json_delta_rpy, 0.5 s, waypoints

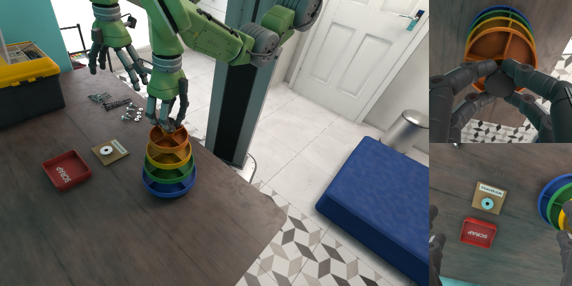R 479 -221 285, 0 0 -100, 0 100 0, 126, tips 18 -74 147, 18 74 147, -18 74 147, -18 -74 147. L 545 -19 252, 0 0 -100, -100 9 0, 4, tips 20 8 144, 18 -12 145, -18 -11 145, -18 11 145. Base. Camera 932 227 632, -69 -21 -69, -40 91 12

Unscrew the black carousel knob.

{"right": {"position": {"x": -0.2, "y": -0.2, "z": 0.0}, "rotation": {"roll": 0.1, "pitch": 0.0, "yaw": 0.0}, "index": {"index_x": 0.0, "index_y": -0.1, "index_z": 0.0}, "middle": {"middle_x": 0.0, "middle_y": -0.1, "middle_z": 0.0}, "ring": {"ring_x": 0.0, "ring_y": 0.1, "ring_z": 0.0}}, "left": {"position": {"x": -0.5, "y": -0.6, "z": 1.0}, "rotation": {"roll": -0.2, "pitch": 0.1, "yaw": 28.4}, "grip": 0.00, "thumb": {"thumb_x": -1.5, "thumb_y": -16.7, "thumb_z": -9.7}, "index": {"index_x": 0.0, "index_y": 26.3, "index_z": -15.0}, "middle": {"middle_x": 0.0, "middle_y": 27.5, "middle_z": -15.4}, "ring": {"ring_x": 0.0, "ring_y": -27.5, "ring_z": -15.9}}, "base": {"forward": 0.0, "left": -0.1, "turn_left": 0.0}}
